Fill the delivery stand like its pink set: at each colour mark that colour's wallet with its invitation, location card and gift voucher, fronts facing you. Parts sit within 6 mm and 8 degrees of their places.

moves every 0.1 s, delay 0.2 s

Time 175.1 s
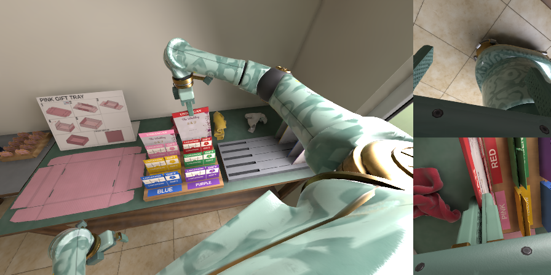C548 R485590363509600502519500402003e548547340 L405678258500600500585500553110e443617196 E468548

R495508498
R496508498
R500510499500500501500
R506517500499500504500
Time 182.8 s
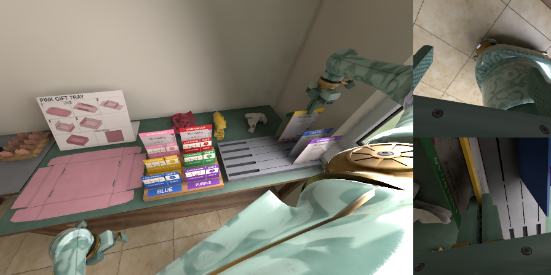C548 R618600379500600500519500402003e617537306 L405678258500600500585500553110e443617196 E468548

R445486486
R444488486
R444490485
R444491485
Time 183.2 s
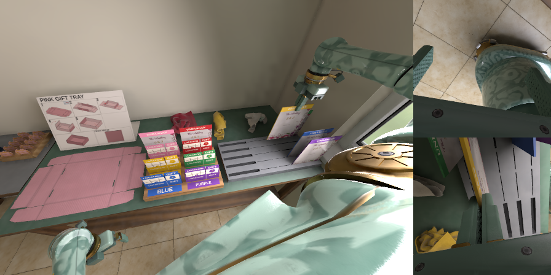C548 R597592374500600501519501402003e618533304 L405678258500600500585500553110e443617196 E468548

R443492486
R443492486
R443492486
R443493486e476521526
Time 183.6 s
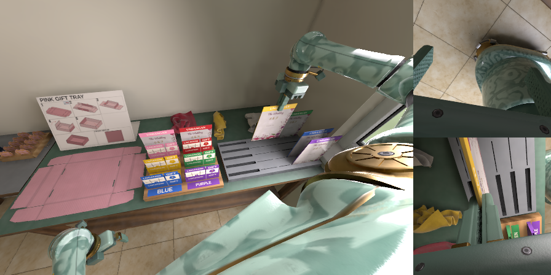C548 R573587368500600501519501402003e616537308 L405678258500600500585500553110e443617196 E468548

R444493486e472517527
R444493486500500500500e468514528
R445494486500500499500e464510528
R445494486
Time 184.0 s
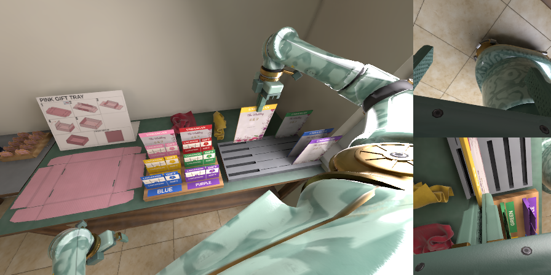C548 R550584362500600501519501402003e606546318 L405678258500600500585500553110e443617196 E468548

R445494486500500499500
R445494486
R445494486500500499500e456490521
R446494486500500499500e454489518
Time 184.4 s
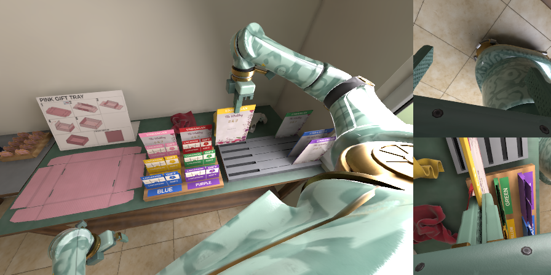C548 R526581356502600501519500402003e590548330 L405678258500600500585500553110e443617196 E468548

R445494485501500498500e452485515
R445494486e448484512
R445493486501501499500
R445494486500501499500
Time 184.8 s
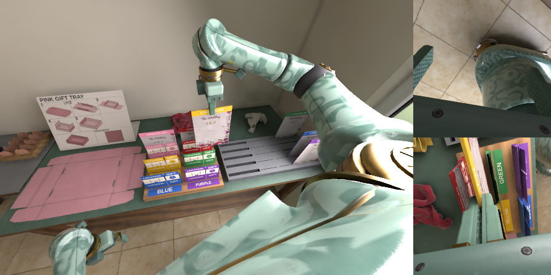C548 R503579350505600501519500402003e569544338 L405678258500600500585500553110e443617196 E468548

R445494486500500499500
R445495486500500499500
R445495486501500499500e445495490
R445496486e442497485
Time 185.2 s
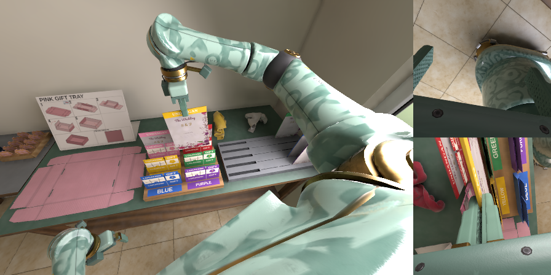C548 R479576344508600502518500402003e546537340 L406677258500600500585500553110e443617196 E468548

R448497487500500500500e448497482
R453497488e453497480
R464500491e462502482
R477503494e479502488
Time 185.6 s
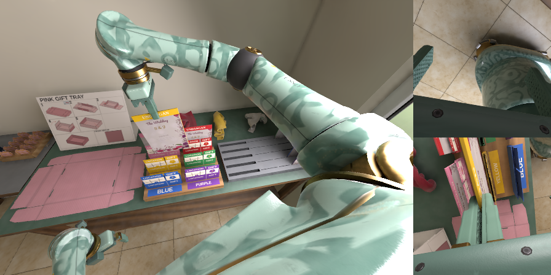C548 R457574338510599502518500402003e522535334 L406678258500600500585500553110e443617196 E468548

R489506497e489504494
hold
hold
hold
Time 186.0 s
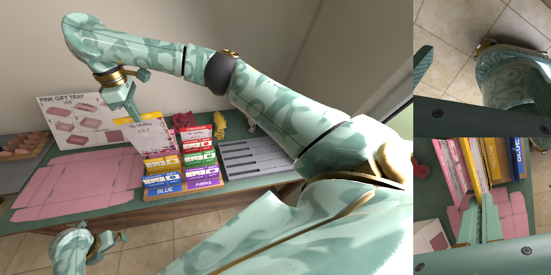C548 R445575335510600502518500402003e511535328 L406677258500600500585500553110e443617196 E468548

hold
hold
hold
R501500500
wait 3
R500506499
R500513499
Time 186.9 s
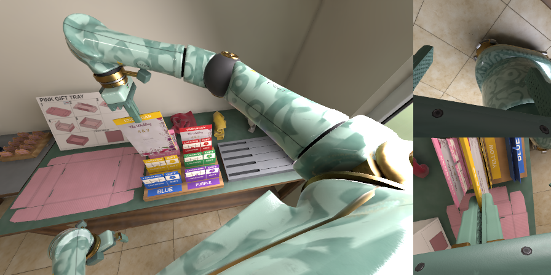C548 R445575335509600502518500402003e511535328 L406678258500600500585500553110e443617196 E468548

R500517499500499499500
R500517499
R500518497
R501517496
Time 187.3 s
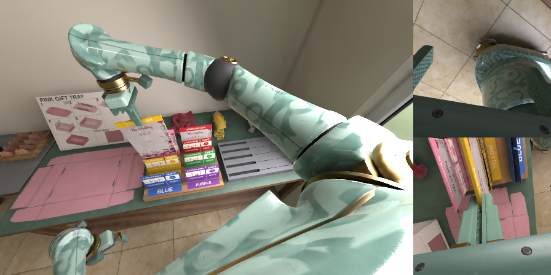C548 R445579335510600502519500402003e511538328 L406678258500600500585500553110e443617196 E468548

R501515497
R501511499
R500510501
R500509503
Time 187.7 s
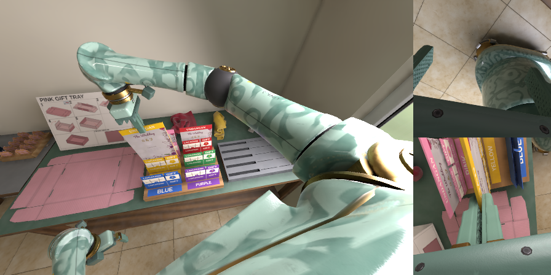C548 R445587334510599502519500402003e512543328 L406678258500600500585500553110e443617196 E468548

R499508503
R499508501
R497508499
R495508498
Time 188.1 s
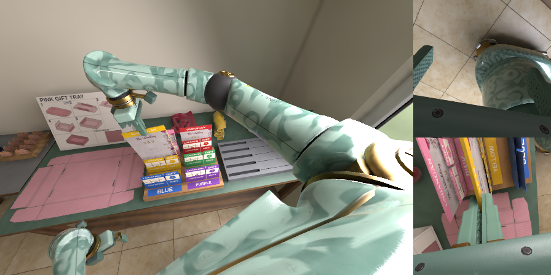C548 R445590335510599502519500402003e512546328 L406678258500600500585500553110e443617196 E468548

R496508498
R500510499500500501500
R507517500500500504500
R512525501499500507500e525528509
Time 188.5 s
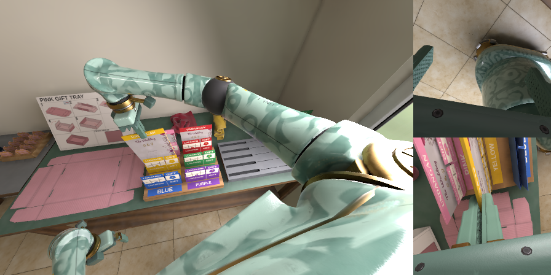C548 R444594335510599502519500402003e510548327 L406678258500600500585500553110e443617196 E468548

R514531502498500507500
R512534501498500506500
R506529500
R502521499
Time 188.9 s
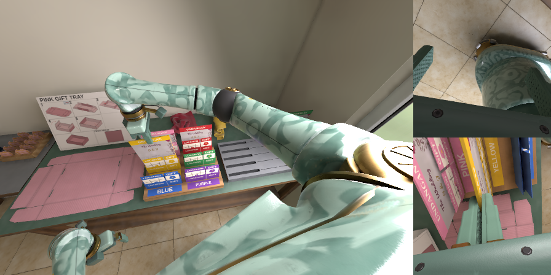C548 R447604335502600501519500402003e518558329 L405677258500600500585500553110e443617196 E468548

R500510500
hold
hold
hold
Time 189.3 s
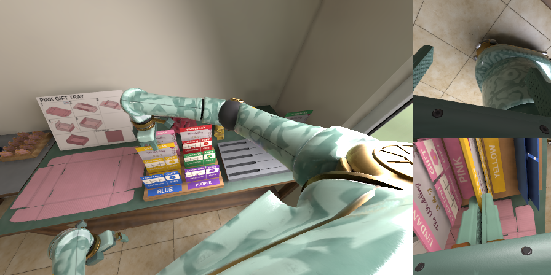C548 R449613335500600500519500402003e522564329 L406678258500600500585500553110e443617196 E468548

R501500499501500500517
hold
hold
hold
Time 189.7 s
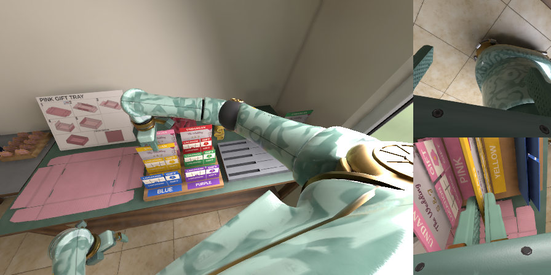C548 R449613335500600501519501402020e522565329 L406678258500600500585500553110e443617196 E468548

R500494500
R500483500
R505477501
R512478503
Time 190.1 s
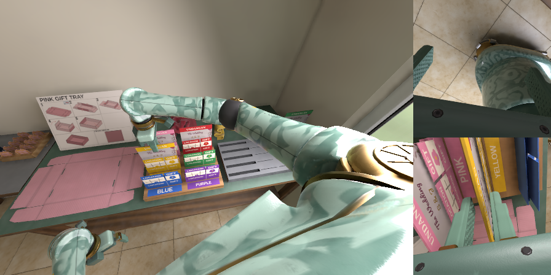C548 R449611335500600501519501402020e522564329 L406678258500600500585500553110e443617196 E468548

R525483508
R540488513
R550492516
R554495516e551501510
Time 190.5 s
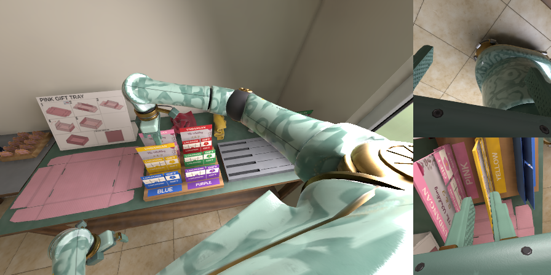C548 R456603338499600501519501402020e527559333 L406678258500600500585500553110e443617196 E468548

R554497516
R554498517
R553498517
R554499517
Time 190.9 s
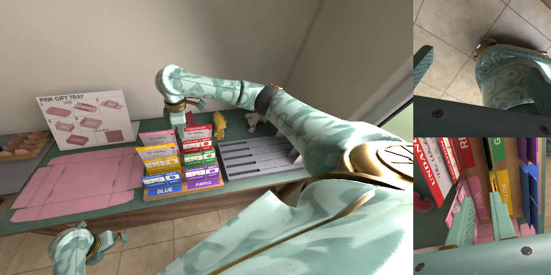C548 R479600345499600501519501402020e548558338 L406677258500600500585500553110e443617196 E468548

R555500517
R554500517e546500489
R553501517
R553501516
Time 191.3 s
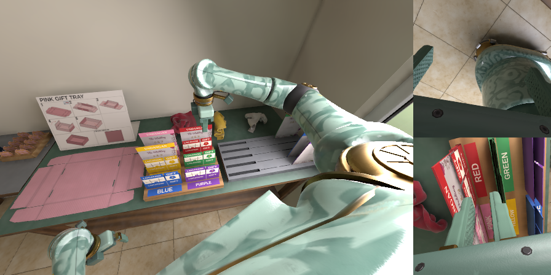C548 R501600352499600501519501402020e569557336 L406677258500600500585500553110e443617196 E468548

R554501517
R554501517499500500500
R553501517
R553501517
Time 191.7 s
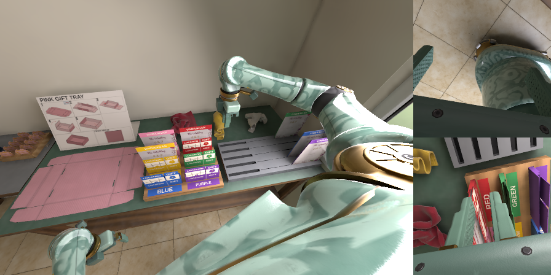C548 R524600360499600501519501402020e588555330 L405678258500600500585500553110e443617196 E468548

R553501517
R553501516
R553501517
R554501517
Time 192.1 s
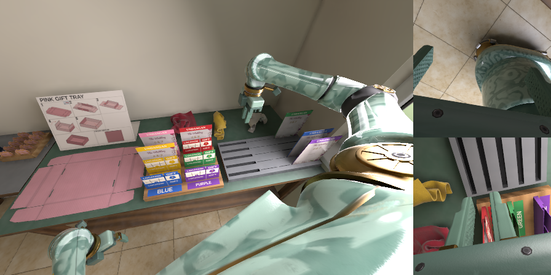C548 R543601366499600500519500402020e601551322 L405678258500600500585500553110e443617196 E468548

R553501516
R553501517
R552502517
R552502517501501499500
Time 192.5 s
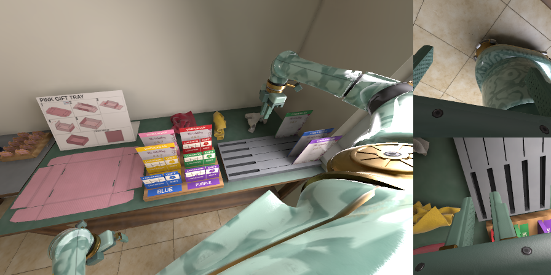C548 R569601374499600500519500402020e610545315 L405678258500600500585500553110e443617196 E468548

R553502517
R554502517
R554503517
R552503517
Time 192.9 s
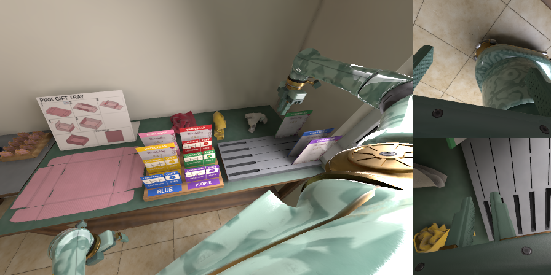C548 R591602382499600500518500402020e612543312 L405678258500600500585500553110e443617196 E468548

R549503517
R544504515
R533505511
R520507506
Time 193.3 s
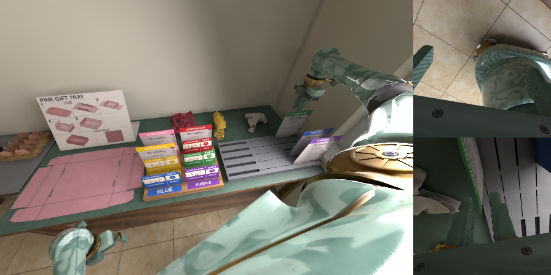C548 R613603389499600500518500402020e609546315 L405678258500600500585500553110e443617196 E468548

R509506504
R502503502
hold
hold
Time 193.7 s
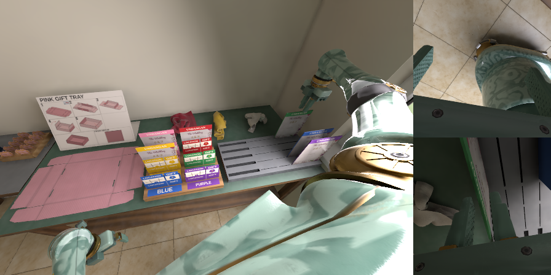C548 R621605391499600500518500402020e603549321 L405678258500600500585500553110e443617196 E468548

hold
R500500500
R500504500
R500511500
R500516499
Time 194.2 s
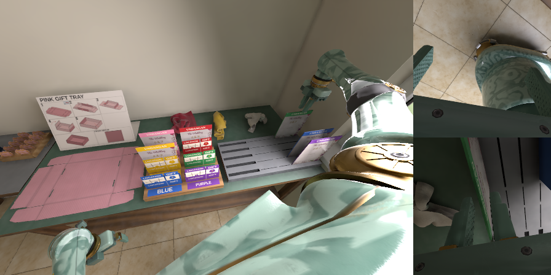C548 R621606391500600500518500402020e603549321 L405678258500600500585500553110e443617196 E468548

R500518500
R500516500
R500511500
R500505500
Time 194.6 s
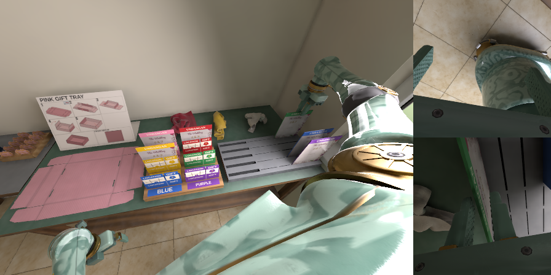C548 R621611391500600500518500402020e602551321 L405678258500600500585500553110e443617196 E468548

R500502499
hold
hold
hold
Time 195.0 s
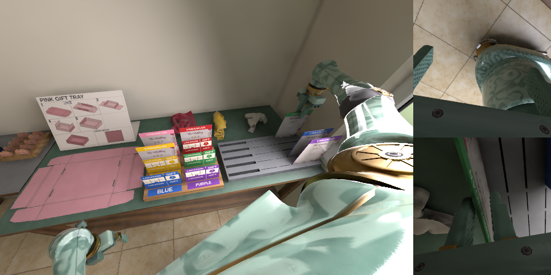C548 R621615391500600500518500402020e601552322 L405678258500600500585500553110e443617196 E468548

R500500500500500500480
hold
hold
hold
R500493500
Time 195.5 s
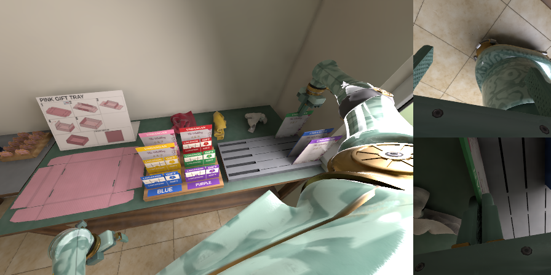C548 R621615391500600500518500402003e601552322 L405678258500600500585500553110e443617196 E468548

R500481500
R497470498
R491464496
R481465493
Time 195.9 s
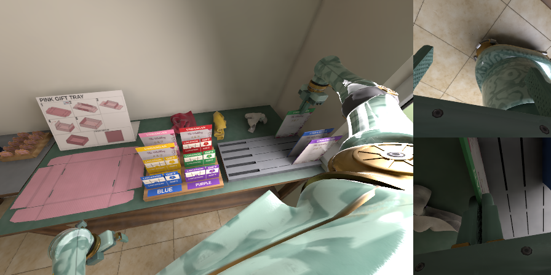C548 R621611391500600500518500402003e602551321 L405678258500600500585500553110e443617196 E468548

R466470488
R455476483
R450480481
R448484480
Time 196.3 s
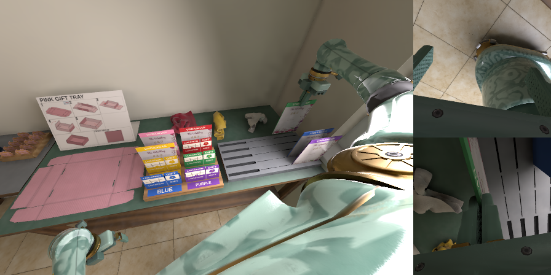C548 R610596388501600501518501402003e609545316 L405678258500600500585500553110e443617196 E468548

R448487481
R448488481
R447489481
R447490481
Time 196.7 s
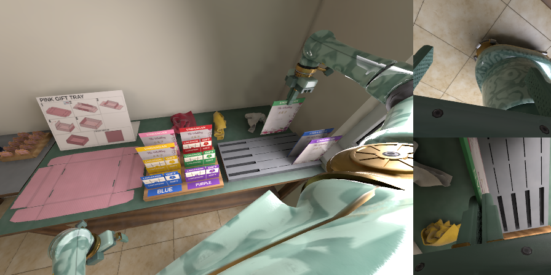C548 R592589381501600501518501402003e613540311 L405678258500600500585500553110e443617196 E468548

R446491481
R446492481
R447492481500500500500e483509517
R447492481500500499500e479507520
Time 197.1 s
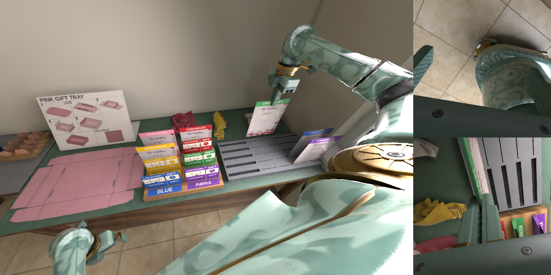C548 R567584372500600501518501402003e611542314 L405678258500600500585500553110e443617196 E468548

R447492481e475506522
R447492481500499499500e470505524
R448492482500500498500e467501524
R449493481500500498500
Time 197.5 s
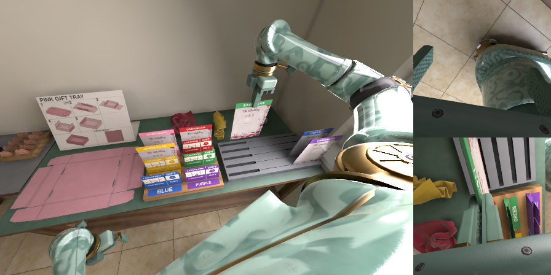C548 R545581364502600501518501402003e603545322 L405677258500600500585500553110e443617196 E468548

R448493481500500498500e463491522
R448493481500500498500e462484520
R449493481500500498500e459482518
R448493481500500498500
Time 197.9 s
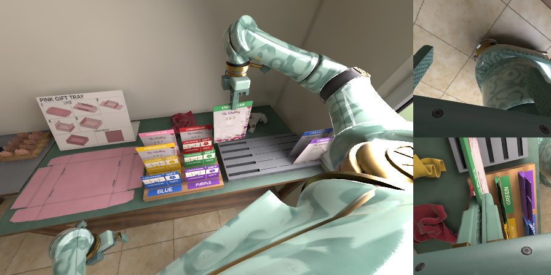C548 R526578357505600502519501402003e588544331 L405678258500600500585500553110e443617196 E468548

R449494482
R452495482501500499500
R457496484
R467499488
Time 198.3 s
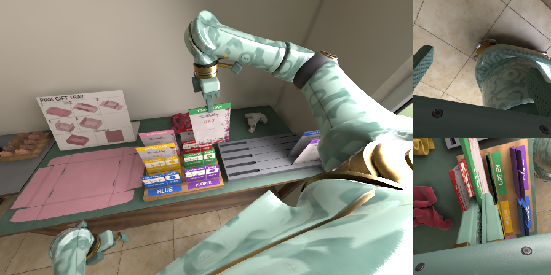C548 R504575349509600502519500402003e569538338 L405678258500600500585500553110e443617196 E468548

R479503492
R490504496
hold
hold
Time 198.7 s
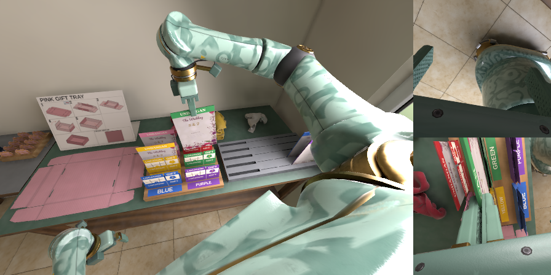C548 R489575344510600503519501402003e556535340 L406678258500600500585500553110e443617196 E468548

hold
hold
Re503487499
Re504477498
Re503474497 Le500500500
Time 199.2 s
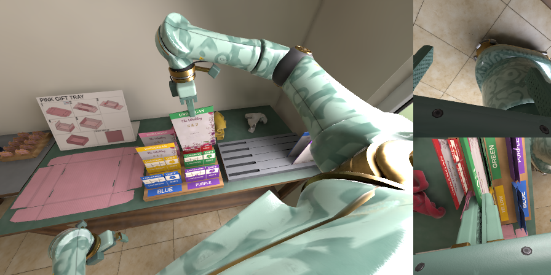C548 R489576343509600502519501402003e555536340 L405678258500600500585500553110e443617196 E468548

R500500499e502475496 Le500502500
Re501473495
Re499476495
hold
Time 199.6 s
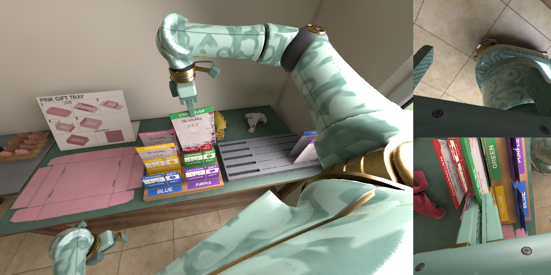C548 R489576343509600503519501402003e556526339 L405678258500600500585500553110e443617196 E468548

hold
hold
R500506499
R500512498
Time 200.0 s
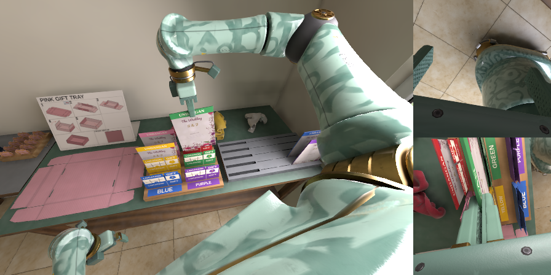C548 R489576343509600503519501402003e556520338 L405678258500600500585500553110e443617196 E468548

R500516499
R501517499
R501518497
R501518495
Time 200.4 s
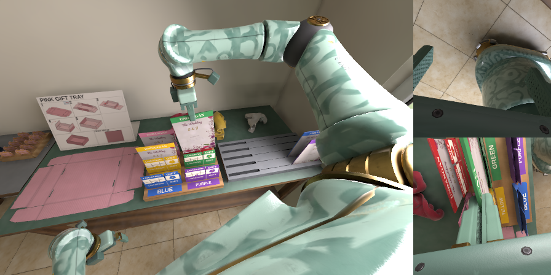C548 R489581343509600503519501402003e556522338 L405678258500600500585500553110e443617196 E468548

R500514497
R500512499
R500510501
R500509503
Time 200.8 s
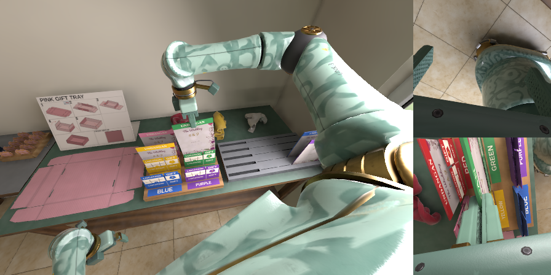C548 R489587342509600503519501402003e556527339 L405678258500600500585500553110e443617196 E468548

R499508503
R499508501
R497508499
R495508498
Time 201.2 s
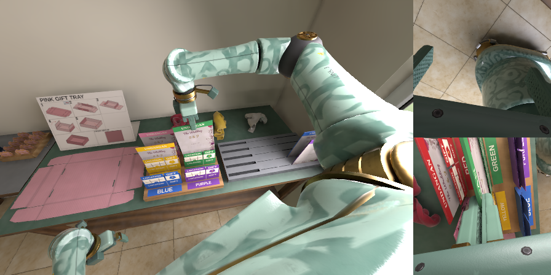C548 R488591343509600502519501402003e556529339 L405678258500600500585500553110e443617196 E468548

R496508498
R500510499500500501500
R506518500500500504500
R512525501499500507500
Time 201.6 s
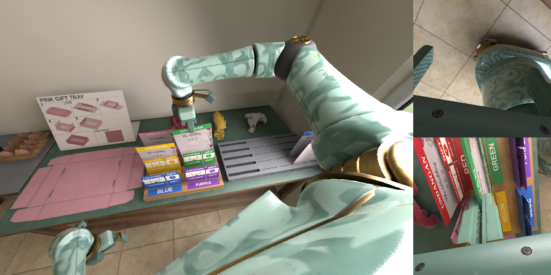C548 R487595343510599503519501402003e554531340 L406678258500600500585500553110e443617196 E468548

R514531501498500507500
R512533501499500506500
R506529501
R502521500500500501500
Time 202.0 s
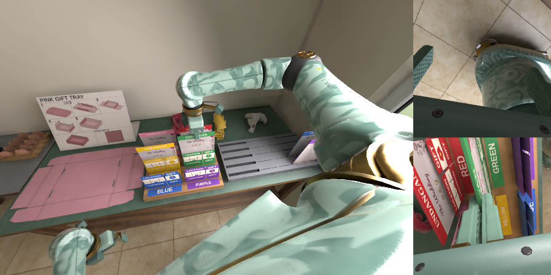C548 R491606343501600501519501402003e561538339 L405678258500600500585500553110e442617196 E468548

R500511500
hold
hold
R501501500500500500517
